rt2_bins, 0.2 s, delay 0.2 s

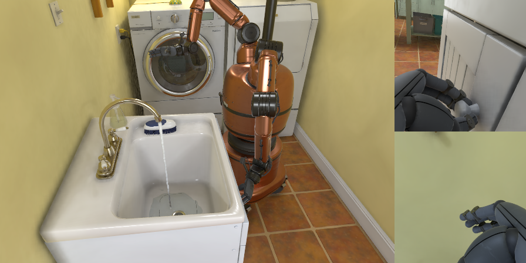R 544 -85 1070, 51 86 7, 86 -50 -11, 81, tips 13 -10 103, 18 89 104, 3 90 105, -11 90 102. L 258 575 629, 85 6 -52, 7 -100 0, 8, tips 13 -32 103, 18 -51 105, 3 -53 105, -11 -48 102. Camera 456 1294 1483, -7 -82 -56, -99 10 -2

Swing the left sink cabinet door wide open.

0 128 128 128 128 128 128 0 128 128 128 128 128 128 128 128 128 128 128 128 111 131 127 128 128 118 255 128 127 127 128 129 128 128 129 127 128 128 128
